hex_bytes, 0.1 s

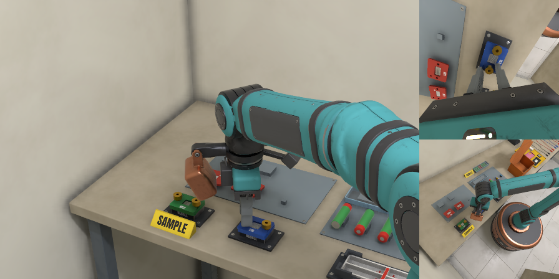R 37 761 989, 0 100 0, 3 0 -100, 27. Camera 806, -2 51 86, 100 4 0

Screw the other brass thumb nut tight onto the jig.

80080080080280056BC20
